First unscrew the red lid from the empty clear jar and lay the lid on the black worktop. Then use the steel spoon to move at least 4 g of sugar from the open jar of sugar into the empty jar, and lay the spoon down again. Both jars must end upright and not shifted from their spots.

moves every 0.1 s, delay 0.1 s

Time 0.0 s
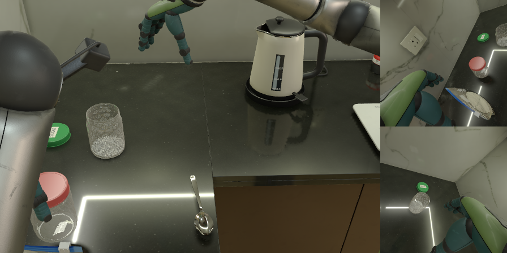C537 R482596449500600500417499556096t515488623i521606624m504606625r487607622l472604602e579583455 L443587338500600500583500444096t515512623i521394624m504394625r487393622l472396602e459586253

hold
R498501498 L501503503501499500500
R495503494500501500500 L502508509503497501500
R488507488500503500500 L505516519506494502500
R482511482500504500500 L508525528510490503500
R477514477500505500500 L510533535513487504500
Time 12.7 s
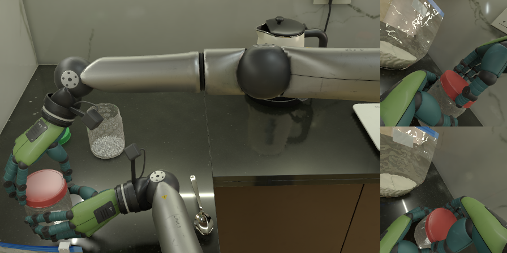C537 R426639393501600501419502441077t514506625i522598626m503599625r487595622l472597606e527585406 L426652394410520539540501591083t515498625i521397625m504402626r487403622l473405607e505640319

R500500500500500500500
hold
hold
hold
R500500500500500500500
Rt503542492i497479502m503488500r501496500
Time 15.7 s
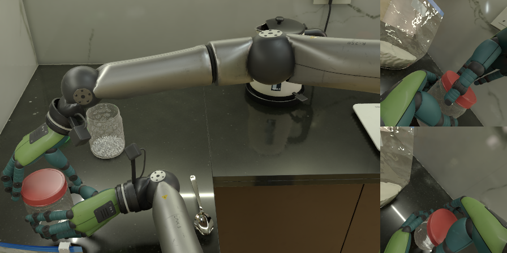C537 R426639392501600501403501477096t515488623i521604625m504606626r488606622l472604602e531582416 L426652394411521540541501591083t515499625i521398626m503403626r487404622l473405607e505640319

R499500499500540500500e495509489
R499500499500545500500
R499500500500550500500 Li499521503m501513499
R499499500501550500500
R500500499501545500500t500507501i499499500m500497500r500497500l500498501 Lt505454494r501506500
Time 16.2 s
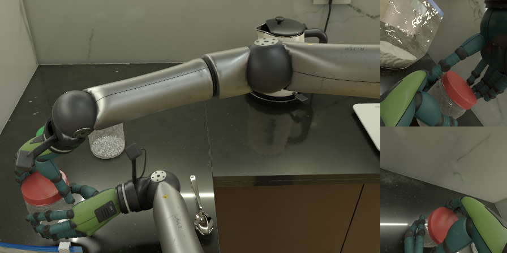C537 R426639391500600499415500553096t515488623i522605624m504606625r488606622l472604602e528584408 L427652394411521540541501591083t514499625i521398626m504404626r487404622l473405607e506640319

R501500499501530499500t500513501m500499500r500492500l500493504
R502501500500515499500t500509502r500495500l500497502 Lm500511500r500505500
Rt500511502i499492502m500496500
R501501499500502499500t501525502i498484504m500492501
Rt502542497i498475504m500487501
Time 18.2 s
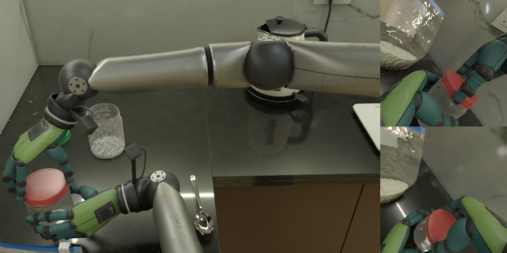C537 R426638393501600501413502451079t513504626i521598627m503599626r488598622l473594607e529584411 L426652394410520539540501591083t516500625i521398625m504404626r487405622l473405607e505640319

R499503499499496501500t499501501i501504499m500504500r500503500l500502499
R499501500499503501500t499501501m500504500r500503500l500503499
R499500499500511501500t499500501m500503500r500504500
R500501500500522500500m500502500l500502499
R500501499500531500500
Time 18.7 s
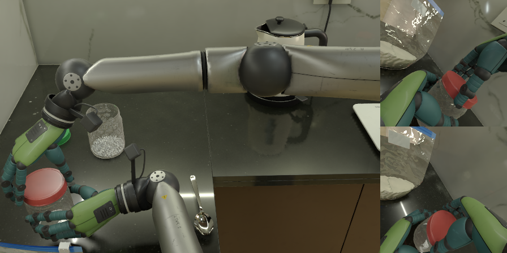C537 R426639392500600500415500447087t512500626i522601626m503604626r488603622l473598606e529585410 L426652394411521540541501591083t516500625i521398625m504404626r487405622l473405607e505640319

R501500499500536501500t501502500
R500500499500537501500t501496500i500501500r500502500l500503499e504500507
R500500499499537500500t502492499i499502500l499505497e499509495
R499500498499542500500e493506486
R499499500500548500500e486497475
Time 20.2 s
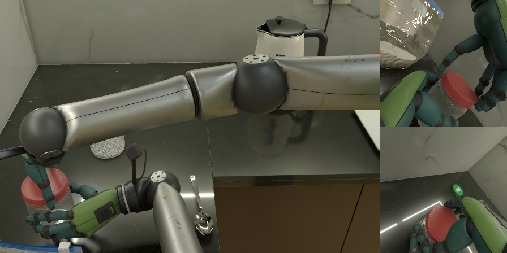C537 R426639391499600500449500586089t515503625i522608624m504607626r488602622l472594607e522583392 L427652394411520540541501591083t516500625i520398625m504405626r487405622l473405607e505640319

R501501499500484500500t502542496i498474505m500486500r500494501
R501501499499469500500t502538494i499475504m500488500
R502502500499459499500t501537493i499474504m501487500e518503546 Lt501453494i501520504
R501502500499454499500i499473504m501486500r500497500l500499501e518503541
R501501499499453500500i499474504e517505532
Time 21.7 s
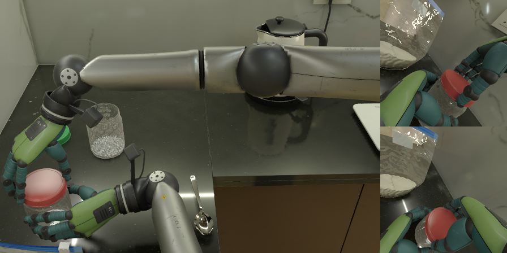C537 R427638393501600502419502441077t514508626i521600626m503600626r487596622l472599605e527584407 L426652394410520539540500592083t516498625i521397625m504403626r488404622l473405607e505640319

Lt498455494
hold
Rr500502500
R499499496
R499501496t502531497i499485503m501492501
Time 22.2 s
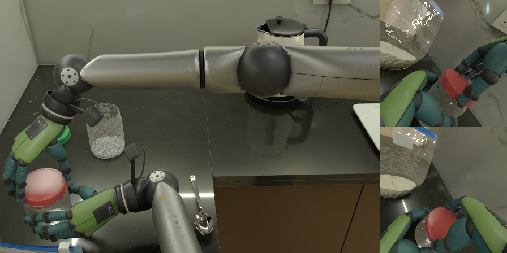C537 R426638393501600501420502441077t515508626i521600626m503600626r488596622l472599605e527584407 L426651393410520540540500591083t516498625i521397625m504403626r488404622l473405607e505640319

R498502496t501510500i500495501m501497500r500499500
R498501496t500499500i501500500m500501500
Ri500501500r500501500l500501499
R500501497499501501500t501500501i500503499m500503500l500502499
R500501498500512500500t502500501i500503499m500503500r500503500l500503498e508499517
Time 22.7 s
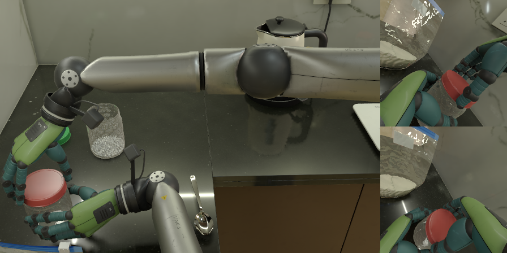C537 R426638392500600501420500441083t513503626i521602626m503601626r488597622l472598606e527585407 L426652394411520540541500591083t514498625i521398625m504403626r487403622l473405607e505640319

R500501499500524500500t502496500i500503499m500504500r500506500l499506497e512496526
R500500499499531501500t502490498i500504499r500507500e511492524
R500500499499534501500t502487497m501502500r500506499e508493516 Lt503454493r501509501
R500500499500536500500t501491497i500502499e504501506
R500500499500540500500t500496499e499511495 L500500500
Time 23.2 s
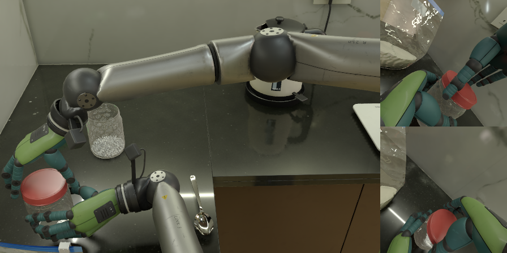C537 R426639392500600500401500486096t515491624i521604625m504606626r487605622l471604603e532582417 L426652394411521540541500591083t513499625i522398626m504403626r488403622l473405607e505640319

R499500499500544500500e493508486
R499500499500548500500t500499500m500500499e487499475
R499500499500550500500t500505501i500496501m500499499r500498500l501499501 Lt504454493i499519503r500508501
R499499499501545500500t500511501r500492500l501495503
R500499499501536499500t500511501m500500501r500488500l501492504
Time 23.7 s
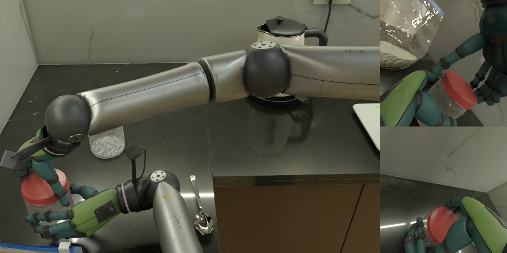C537 R426638391499600499424500565096t515492624i522604624m504606625r488605621l472603603e527584407 L427652394411521540541500591083t513499625i521398625m504404626r488404622l473405607e506640319

R501500500500522499500t500506500i499495501m500498500r500494500l500495502 Lt505453494m500512500
Rt500511502i498489502m500494500
Rt501527501i498481503m500490501r500495501l500501500
R501501499500501499500t502543496i498472503m500487501r500493501
Ri498473502m500488501
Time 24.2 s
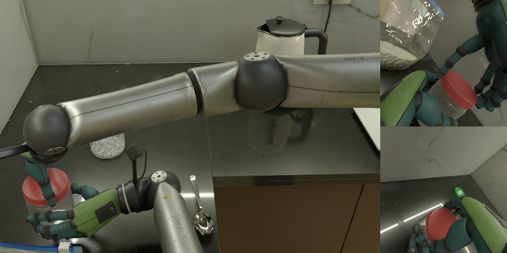C537 R425638391499600500443499582078t516508626i522600625m504602625r487597622l472598606e523583395 L427652394411520540541500591084t514500625i521398625m504404626r488405622l473405607e506641319

R502502499499500499500t501538493i498471501m500485500r501493501l500498501
R502502500499492499500
R502502499499481499500 Lt505452494r499506501
R502502500499469499500e514501537
R503502500499458499500e517502541
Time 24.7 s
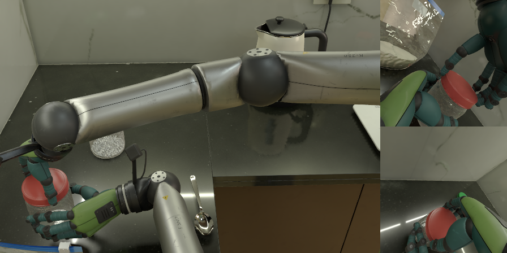C537 R425638391499600501429499570076t517508626i522598626m503601625r487595622l472596607e525584400 L427652394411520540541500591083t515500625i521398625m504404626r487405622l473405607e506641319

R503502500499453499500e518505536
R502502500499452499500t499539493i498473501m501487501e515504527
R501500500499457499500e509498516
R500499500499464500500e504500508
R499497500499477501500e502502503 Lt503452493r500505500
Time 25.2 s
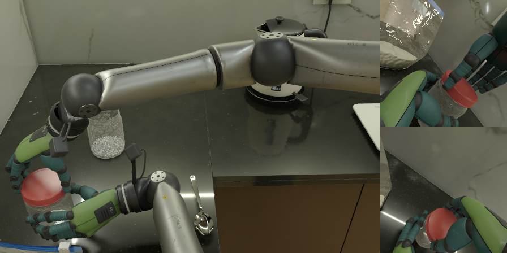C537 R426638392501600501400501497076t515508626i522598626m503600626r486595622l472596607e532584416 L426652394411521540541500591083t516500625i521398625m504404626r487405623l473405607e506640319

R499495500499490501500
Rt500540493m502489500r502495500
Lt501452493
hold
R500497499
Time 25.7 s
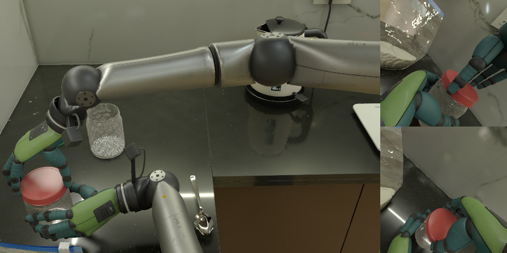C537 R426637392501600501402501483076t515507626i522597626m504600626r487595622l472596607e532584416 L426652394411520540541500591083t517500625i521398625m504404626r487405622l473405607e505640319

Lt500452493r501505500
hold
R499500499
R499503499t501535495i499479501m501490500
R500503499t500515500i499491501m500496500r501498500 Lt499452493r500506500
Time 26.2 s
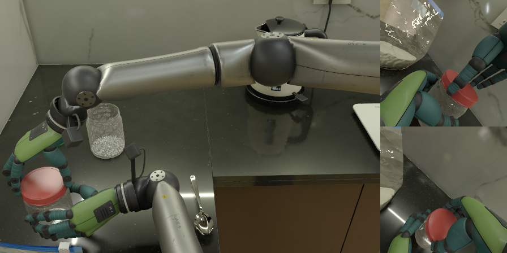C537 R426637392501600501402501483076t514507626i522597626m504600626r487595622l472596607e532584416 L426652394411520540541500591083t517500625i521398625m504404626r488405622l473405607e505640319

R500503499t500500501i500501500m500501500r500501500
Rt500499500i500502500m500502500r500502500l500501499
Ri500502500m500502500r500503500l500502499
R500501500499501500500t501500500i500502500m500503500r500502500l500503499
R500501501499503500500t501496500i500504499m500504500r500505500l500504498
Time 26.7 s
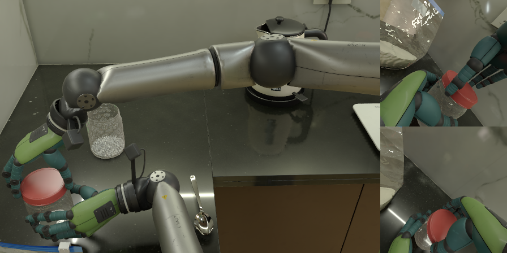C537 R426638392500600500402500483081t514504626i522599626m503601626r487598622l472597606e532585416 L426652394411521540541500591083t515500625i521398625m504404626r487405622l473405607e505640319

R500501500500515500500t501487498i500505499r501508500l500506497
R500501500501529500500t501487498i499505499m501502500r501507500
R500500499501540500500t501490498r501504500 Lt503453494m500511499r500507501
R500499499500547500500e488499478
R499499499500551500500m500501499r500501500
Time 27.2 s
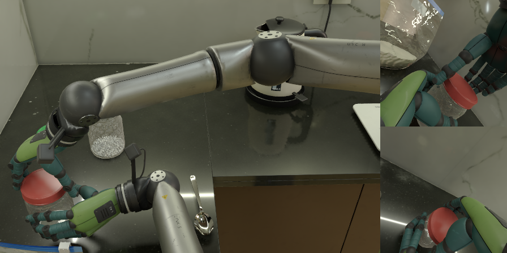C537 R426638391500600500405500530096t515489624i522605624m504606626r488606622l472604603e531583415 L426652394411521540541500591083t514500625i521398625m504404626r487404622l473405607e505640319

R499500500501551500500t500502500i499500500r500499500l500499500
R500500500501541500500t500508501i499499500r500493500l500495503
R501500500501526500500t500513501i499499500r500488500l500492504 Lt505452493i500518503
R501501501501514499500t500512501i499499500r500489500
Rr500502500l500493503
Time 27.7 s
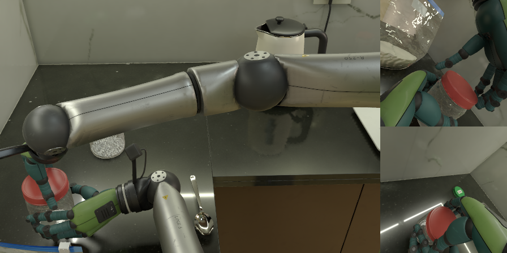C537 R426638391499600500446499584094t515498624i522606624m504607625r488599622l472598606e523583395 L427652394411521540541500591083t514500625i521398625m504404626r487405622l473405607e506641319

R501501499t500505500l500498501
Rt499510499i500471502m500474501r499483499l500489502
R501501500500499500500t500505498i500472501m500478501r500482500l500495501
R501501499499497499500t500496499i499480500m500486500r500497500l500501500
R501502497499485499500t501521499i498494502m500501500r501507500l500510497
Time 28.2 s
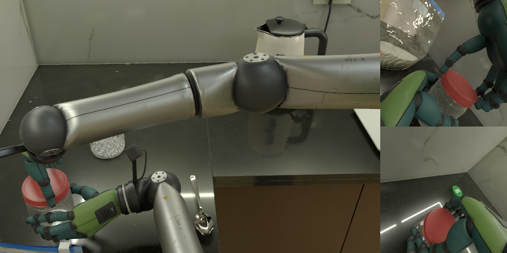C537 R426638392499600501447498585079t516501624i522594625m504596626r487589622l472588609e522583393 L427652393411520540541500591084t517499625i521397625m504404626r487405622l473405607e506641319

R501502496499470499500t501541495i498488503m500499500r500508499e512502538
R502502498498460499500t502552489i499479503m500495501r500501500e517502546
R502501500498454499500t501545489i499473502m501488500r500493501e519504542
R501501500499452500500t502544488i500467501m501482500l499500500e518506534 Lt501453493r500506500
R501501500499453500500t502542489i500468501m502482500r501493501e513502523
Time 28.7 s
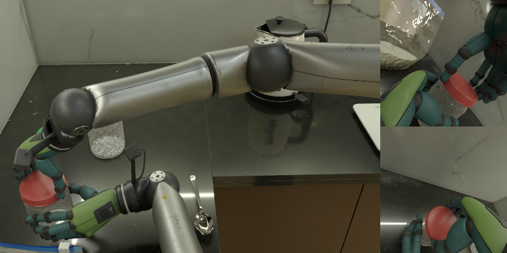C537 R426638392501600501407500537077t515510625i521602625m503603625r487596622l473593608e529584410 L426652394411521540541500591083t517499625i521397625m504404626r487405622l473405607e505640319

R500501499499456500500t501535493i500475502m502487501r501495500e507495513
R499501499499460501500t502528496i500481501m502490500r500497500e502497504
R499501499498463501500t503520498i499487501m501494500r500499500l500503499e498505494 Lt500453493r501507501
R499499499498465501500t504513500i499492501m501496500
R499498498499469500500t504510500i499494501m501497500
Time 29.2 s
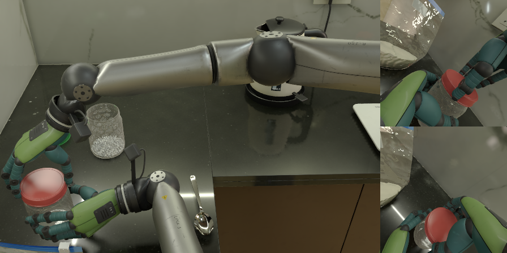C537 R426638393501600501407501463079t512506624i521598625m503600625r487595622l472592608e531583415 L426652394411521540541500591083t516499625i521397625m504404626r487405622l473405607e505640319

R500496497499481500500t504509500i500495501m501498500
R500495497499492501500t503515500i500494501r500499500
Rt504527498i500488502m501495501r500498500
Rt505542493i500480502m501490501r500495500 Lt499453493r500506500
Rt506549488i499474501m501487500r500494500
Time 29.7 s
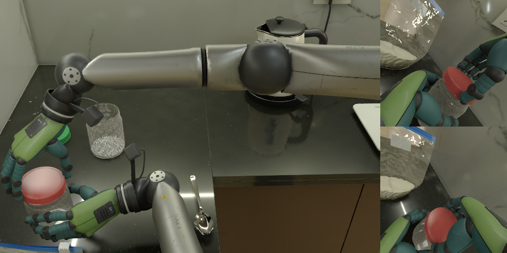C537 R426636393500600501418500442079t514505624i521598625m504600625r487594622l472594607e528584409 L426652394411521540541500591083t517499625i521397625m504404626r487405622l473405607e505641319

Rt506549488
R500499498t506547489r501494500
R500498498t505540492i499478501m501489500r501495500
R500495499t504531496i499483502m501492501r500496500
R501490501t503522498i500488501m501495500r500497500e500490504
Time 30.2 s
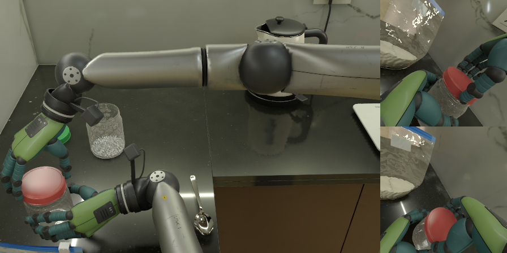C537 R426636393500600501418500442078t515506625i521598625m503600625r487594621l472594607e528584409 L426652394411521540541499591083t516499625i521397625m504404626r487405622l473405607e505641319

R503487503499501499500t502516499i500491501m501497500r500498500
R510486511500503500500t500512499i500493501m501497500
R519488518500504500500t499509500i499493501m501497500r500498500
R529491527500506500500t499512500
R535495531500507500500t499520499i499489502m501495501
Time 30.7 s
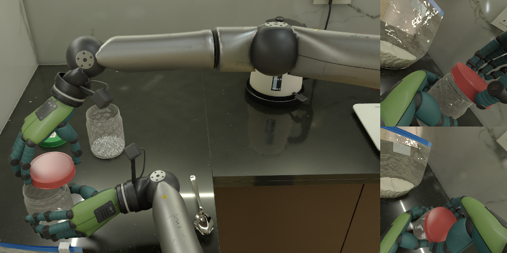C537 R432630398500600500416500446080t516505624i521599625m504600625r487594621l472594607e533580419 L426652394411521540541500591083t514499625i521397625m504404626r487404622l473405607e505640319

R539498534499508500500t501532496i500484502m501492501r500496500
R541499536499508499500t502546490i499475502m501488501r500494501
R542499536500508499500t503549488i499473501m501486500r501493501
R541499536500509499500t503547488l500499500e544496532
R538504535499511499500t502542491i499475501m501487500r501494500e542496526
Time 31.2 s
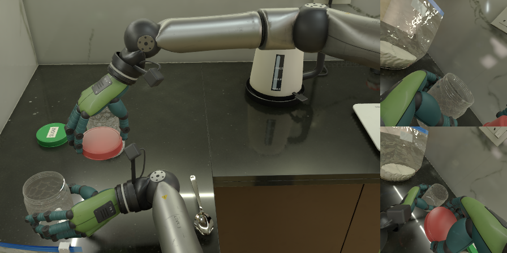C537 R454628417499600500409500459077t516507625i522599625m504601625r487594622l472594607e556581443 L426652394411521540541500591083t514499625i521397625m504404626r487404622l473405607e505640319

R534510536499514500500t501534494i499479501m501489500r500496500
R530519536500517500500t500525497i499484502m501492500r500497500
R526526535500519499500t499518499i499489502m501494501r500498500 Lt503453494m500512499r501508501
R524531535500519499500t499514499i499491501m501496500
R522533536500518500500t499511499i499493501m501497500r500499500
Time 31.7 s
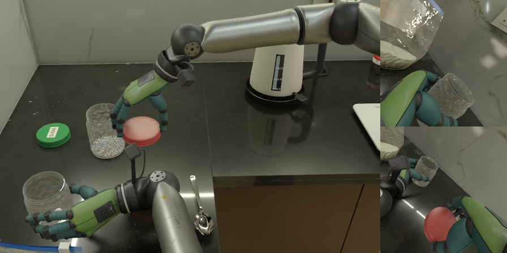C537 R471637437500600500401500489079t515506625i522599625m504601625r487594621l472593607e576582454 L426652394411521540541500591083t514499625i521398625m504404626r488404622l473405607e505640319

R522534536500516500500t500512500e522509505
R521533535501514500500t500520499i499489502m500494501r500498500e519508503
R518532530501511500500t501531496i499483502m500491501r500496500e514510501
R514532523500508500500t503544490i499475501m501487500r501494500 Lt504452493r500507501
R508527514500505500500t504548488i499473501m501485500r501493501
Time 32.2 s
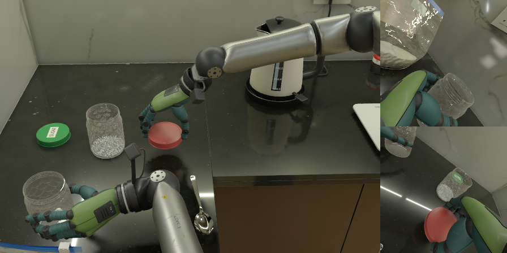C537 R481655455500600500401500515078t515507624i522599625m504601625r487594621l472593607e588588456 L426652394411521540541500591083t514500625i521398625m504404626r488404622l473405607e505640319

R504523507501503500500t503546489m501486500
R501516502t502540492i499477501m501488500r500494501
R500510500500500500500t501528497i499484502m501492501r500496500
R500505500t500510500i500495501m500497500r500499500
Rt501500500i500501500m500501500r500501500
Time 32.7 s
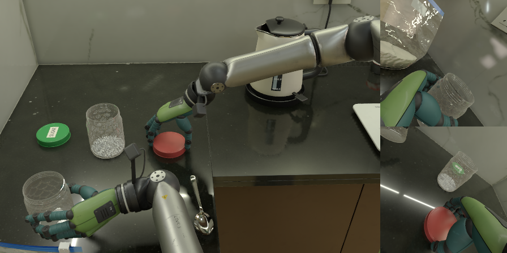C537 R483665458500600500402500519078t515507625i522599625m504601625r487594622l472593607e589592455 L426652394411521540541500591083t515500625i521398625m504404626r487405622l473405607e505640319

Rt500499500i500501500m500501500r500501500l500502500
Rt500499500i500502500m500502500r500502500l500503499
R500501499t500499500i500502500m500502500r500503500l500503499
Rt500495499i500504500m500504500r500506500l500505498
R500500500t500487499i499504499r500510500l500507496
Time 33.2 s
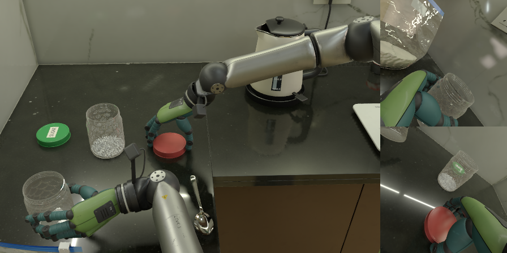C537 R483665457500600500402500519085t515504624i522603624m504604625r487598622l472597606e589593455 L426652394411521540541500591083t515500625i521398625m504404626r487405622l473405607e505640319

Rt500486499r501507500l500507496
Rr501504500l500504498
Rt500497500i500502499
Ri500503499r500498500 Lt504452493i499518503r500506501
Rt500501500
